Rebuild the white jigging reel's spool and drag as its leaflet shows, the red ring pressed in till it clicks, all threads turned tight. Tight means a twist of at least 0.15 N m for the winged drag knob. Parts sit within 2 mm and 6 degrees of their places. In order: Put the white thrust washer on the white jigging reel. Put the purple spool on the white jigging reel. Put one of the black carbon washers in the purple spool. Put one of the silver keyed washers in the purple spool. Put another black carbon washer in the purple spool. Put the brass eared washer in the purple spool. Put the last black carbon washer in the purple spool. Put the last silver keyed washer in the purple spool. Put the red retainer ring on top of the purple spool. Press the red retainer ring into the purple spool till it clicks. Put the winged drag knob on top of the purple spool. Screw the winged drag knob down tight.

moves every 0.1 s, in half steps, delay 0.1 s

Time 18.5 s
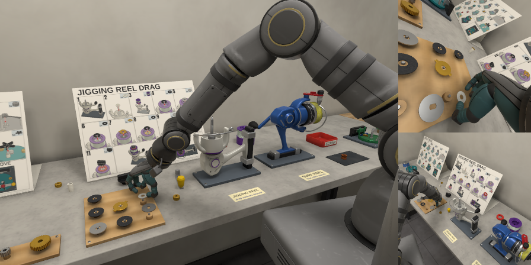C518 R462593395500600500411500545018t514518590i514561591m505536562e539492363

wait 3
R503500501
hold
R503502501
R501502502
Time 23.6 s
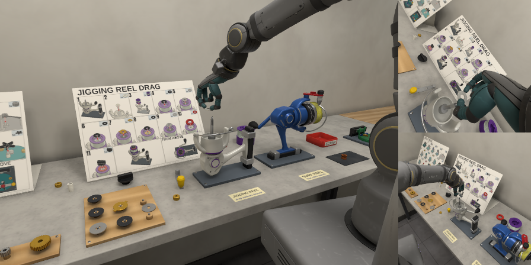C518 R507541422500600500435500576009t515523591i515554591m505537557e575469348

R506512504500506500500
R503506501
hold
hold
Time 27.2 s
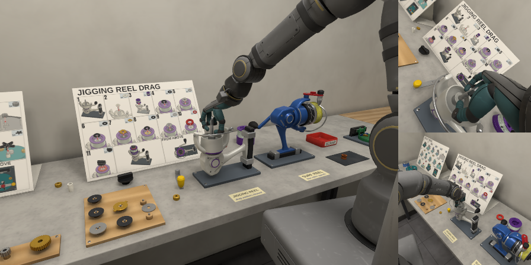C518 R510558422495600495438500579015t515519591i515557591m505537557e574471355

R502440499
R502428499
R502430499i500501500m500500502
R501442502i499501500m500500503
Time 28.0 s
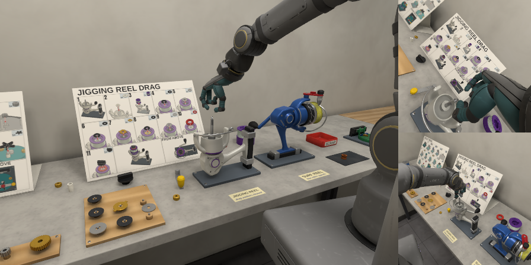C518 R510542422495600495438500579014t514520591i514558591m505536561e576469348

Rm500500501
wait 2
R505486509500502500500
R512474521500506500500
R529474553500508500500
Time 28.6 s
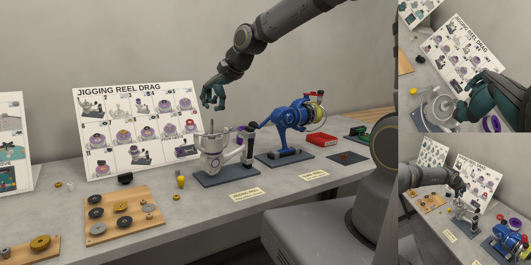C518 R510541423495600495438500579014t514520591i514558591m505536562e576469347

R545486585499510498500
R558502608501512497500
R564514617501512497500
R564524617502512499500
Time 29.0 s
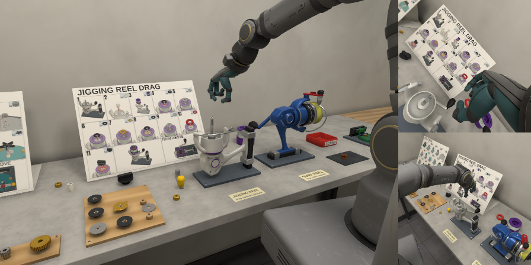C518 R517538436496600496443501582014t514520591i514558591m505536562e576470353

R564532617502512499500
R564536617504512499500
R563538615503512497500
R563540615503512497500
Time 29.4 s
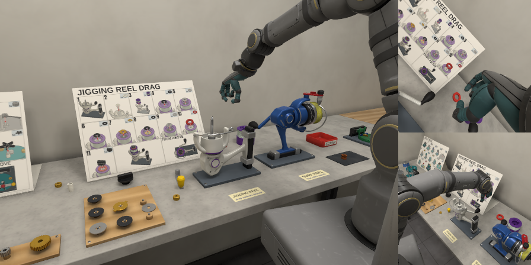C518 R527543456496600497449501586014t514520591i514558591m505536562e577475366

R563540613501512497500
R563540613502512499500
R560542612504512499500
R559548610504512499500
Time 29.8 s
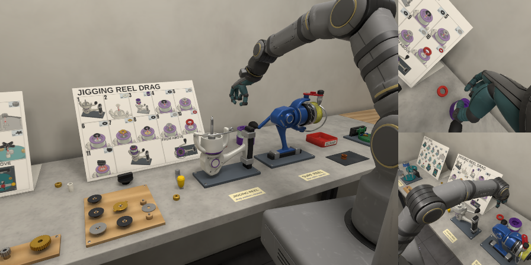C518 R538550475497600497455501589014t514520591i514558591m505536562e577485380

R558556606503512497500
R550566592503512497500
R542572576503512497500
R529570553504512499500
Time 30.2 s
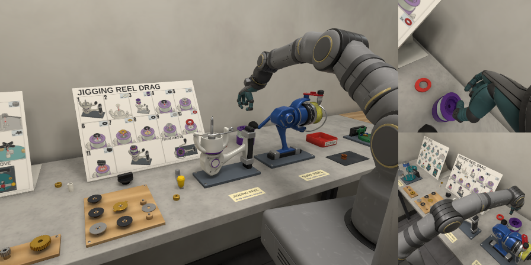C518 R547560492499600498461501592014t514520591i514558591m505536562e577502392

R517562532502512499500
R508546516502510499500
R503532507502508499500
hold
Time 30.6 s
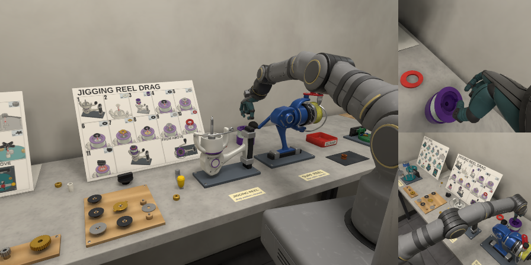C518 R550569498499600499467501594014t514520591i514558591m505536562e576514397

hold
R500500500
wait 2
Rt500499501i500502502m500500501
Rt501495507i500508509m499501510
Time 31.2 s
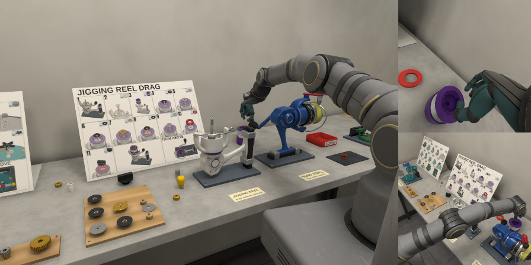C518 R550571498500600500468500595014t514520591i514558591m505536562e575514398

Rt500484512i501519513m499511528
Rt502474511i504525510m499537539
Rt500477506i505518504m501549531
Rt498484501i505511500
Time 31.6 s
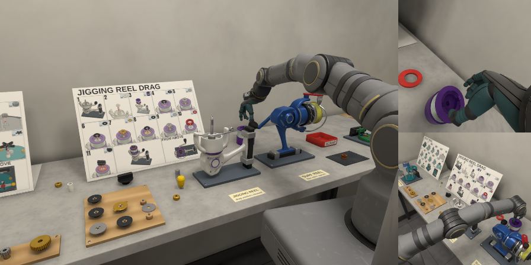C518 R550571498500600500468500595057t515500604i516582605m504557599e575514398

Rm501523502
hold
Rm500504499
hold
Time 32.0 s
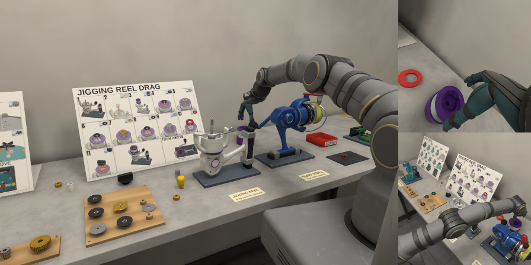C518 R550571498500600500468500595080t513490603i520589604m505589606e575514398

hold
R502500499
R501508497
R502518495
R502534495
R502542495
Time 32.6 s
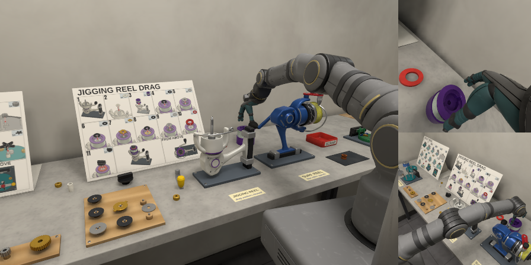C518 R550573498500600500468500595080t512490603i520589604m505590605e576514397

R500544496499500498500
R501534497
R500524500
R500516500
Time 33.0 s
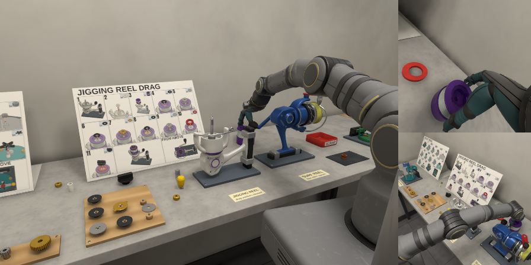C518 R550580497500600500468500595080t512490603i520589604m505590605e576515398

hold
hold
hold
Rt500505501i500496501m500498500
Rt500509501i500492501m500495500
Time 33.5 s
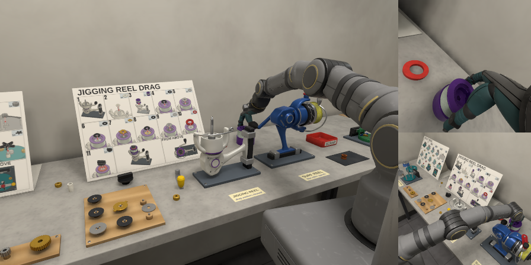C518 R550581497501600500468500595080t512490603i520589604m505590605e575517398

Rt500509501m500495500
Rt500506500i500495500m500495500
Rt500500501m500495500
Rt500499500i500501500m500495500
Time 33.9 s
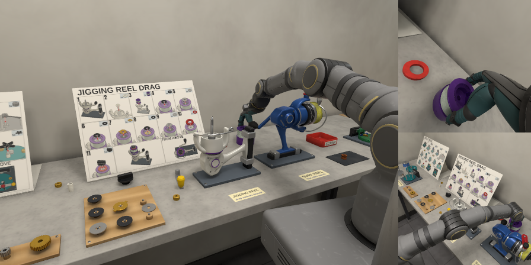C518 R550581497501600500468500595072t513498604i520581605m505584605e575517398

Ri500501500m500495500
Rt500499500m500495500
Rt500499500m500495500
Rt500507501i500496501m500498500
Rt501516501i500493501m500495500
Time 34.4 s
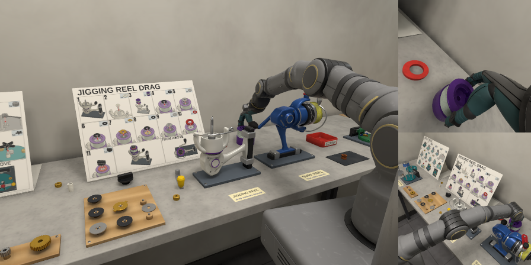C518 R550581497501600500468500595072t512495604i520582605m505578605e575517398

Rt501523501i499490501m500491500
hold
Rt500519500i499489501m500489499
hold
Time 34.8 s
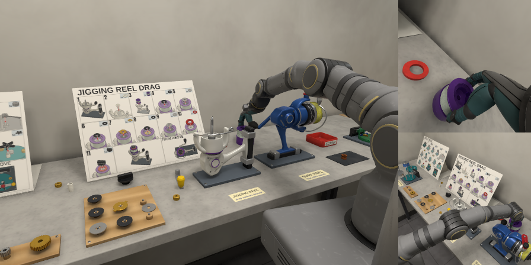C518 R550581497501600500468500595065t513501605i520579606m505578605e575517398

Rm500489499
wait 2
R502490499
R502476499
R502454499500506500500
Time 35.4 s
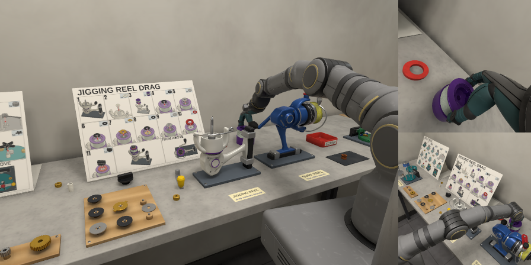C518 R550581497501600500468500595065t513501605i520579606m505577605e575516398

R500434500500512500500
R499408496500520500500
R494386490500522500500
R489372476500526500500
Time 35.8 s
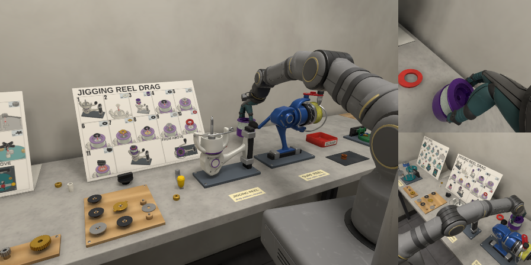C518 R550570497500600500475500597065t513501605i520579606m505577605e574512397

R481370462500526500500
R472380442500526500500
R462394423500526500500
R452416403500526500500
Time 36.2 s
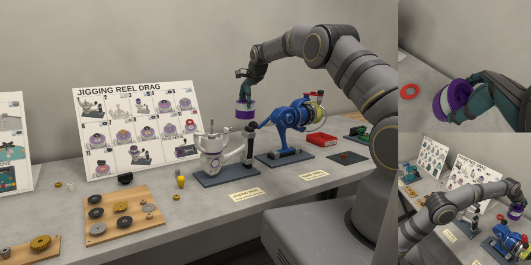C518 R546549490500600500490500599065t513501605i520579606m505577605e570499390

R445434390500526500500
R441448384500526500500
R440456382500526500500
R439458380498526501500
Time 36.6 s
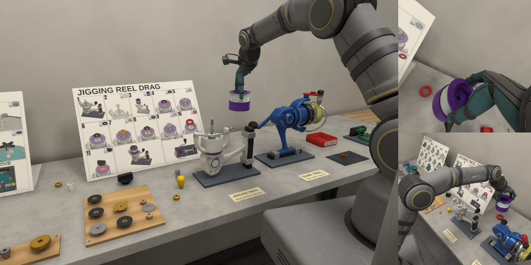C518 R537538472500600501505499600065t513501605i520579606m505577605e565483374

R437460381498526501500
R437460381497526499500
R437460381499526498500
R437462381499526498500
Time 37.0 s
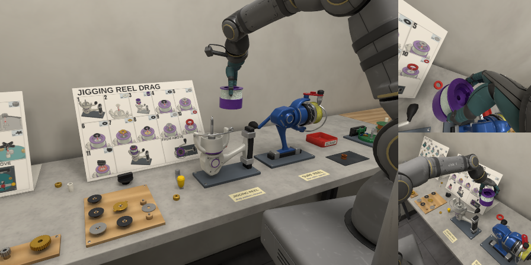C518 R526532452500600500520500598065t513501605i520579606m505577605e563475360

R437466381500526500500
R439472386498526501500
R444482393497526499500
R454496413499526498500
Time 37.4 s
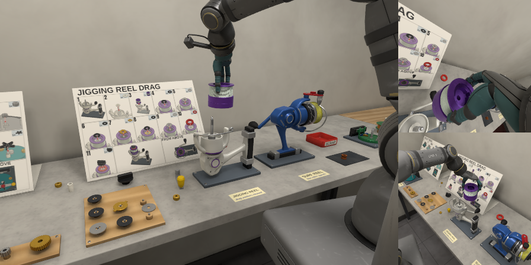C518 R516526433499600500535500594065t513501605i520579606m505577605e563472350

R467510436499524498500
R481518462500520500500
R491518482498514501500
R498512494
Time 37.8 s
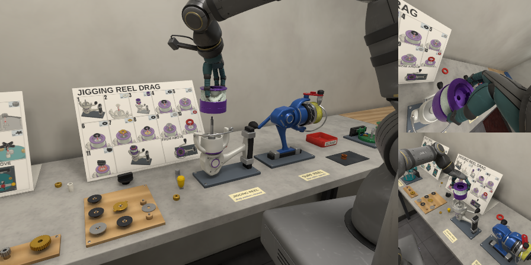C518 R511528422500600500547500588065t513501605i520579606m505577605e561472348

R500506500
hold
hold
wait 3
R501508502
